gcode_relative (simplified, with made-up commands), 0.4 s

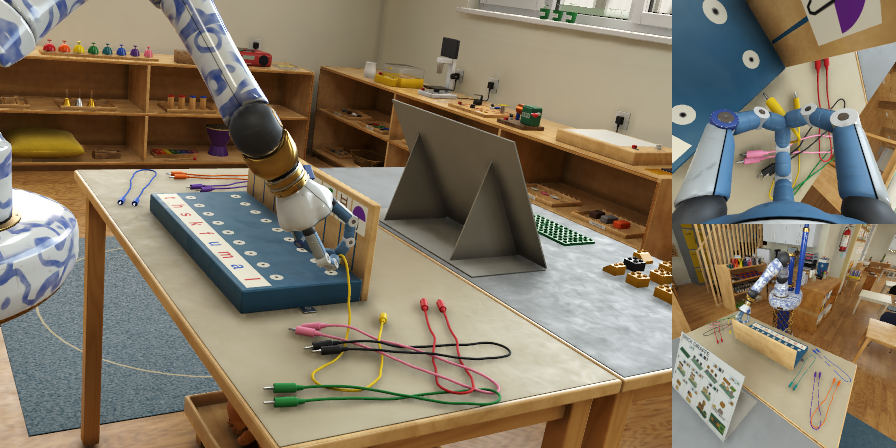R 560 -199 832, 55 -25 -80, 3 -95 32, 1, tips 0 -7 130, 9 4 133, -9 3 133. Base. Camera -307 -918 1244, 73 61 -30, 67 -73 12

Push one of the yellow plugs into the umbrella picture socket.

G91 G1 X21.7 Y22.9 Z9.4 A-18.7 B9.1 C10.3 S0.0
